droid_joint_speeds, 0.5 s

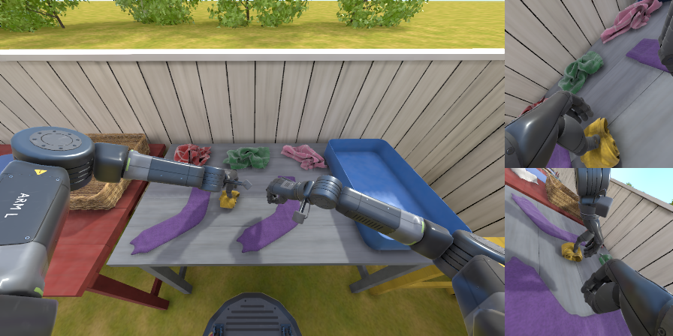R joints 47 47 -64 114 51 -43 11, 449 -74 852, 15 19 -97, 60 76 24, 0, tips 12 44 121, 21 50 126, 3 51 126, -13 51 122, -28 53 109. L joints 95 27 -124 100 39 -48 91, 522 82 821, 3 0 -100, -98 20 -3, 35, tips 15 -19 124, 21 -70 125, 4 -69 126, -12 -69 121, -28 -72 109. Torso joints 293. Base. Head 0 43. Camera 95 -1 1386, 70 0 -71, 0 -100 0

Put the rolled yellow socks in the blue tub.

[0.00, 0.00, 0.00, -0.01, 0.00, 0.01, 0.00, 1.00, 0.000, 0.000, 0.000, 0.000, 0.000, 0.000, 0.000, 0.000, 0.000, 0.000, 0.000, 0.000, 0.000, 0.000, 0.000, 0.21, 0.26, -0.08, 0.23, -0.11, 0.32, -0.26, 0.68, 0.000, -0.007, 0.000, 0.000, 0.000, 0.000, 0.000, 0.000, 0.000, 0.000, 0.000, 0.000, 0.000, 0.000, 0.000, 0.002, 0.000, 0.000, 0.000, 0.00, 0.00]
